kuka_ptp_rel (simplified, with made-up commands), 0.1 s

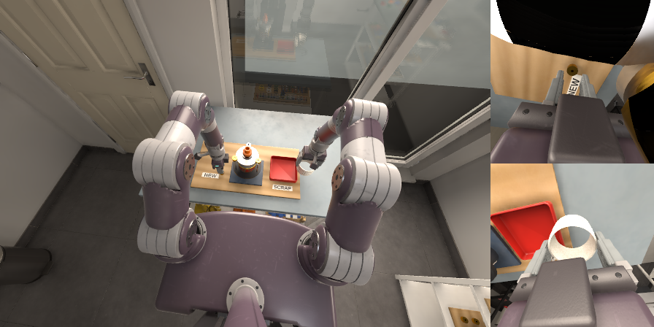R joints 7 48 28 80 0 24 -7, 483 -241 103, 0 0 -100, -1 -100 0, 84. L joints -1 42 42 83 1 13 -85, 428 181 73, 0 0 -100, -100 -9 0, 33. Torso joints 846. Base. Head 7 60. Camera 11 7 885, 49 6 -87, 12 -99 0

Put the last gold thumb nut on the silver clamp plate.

R: GRIP(74.2)
L: PTP_REL {A1 -0.01, A2 0.15, A3 -0.04, A4 -0.14, A5 -0.03, A6 0.04, A7 0.04}
